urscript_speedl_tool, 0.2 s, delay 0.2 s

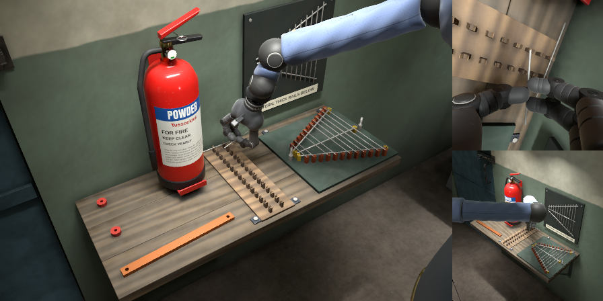R 17 857 1106, -28 93 24, -69 -37 62, 0, tips 0 -9 158, 15 9 159, -15 9 159. Base. Camera 925, -1 63 77, 100 2 0

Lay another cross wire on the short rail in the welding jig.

speedl(in_tool([-0.077, -0.112, -0.064, 0.22, 0.23, -0.65]), a=5)
rq_move(255)
set_thumb([0.000, 0.000, 0.000])
set_index([0.000, 0.000, 0.000])
set_middle([0.000, 0.000, 0.000])
set_base([0.000, 0.000, 0.00])
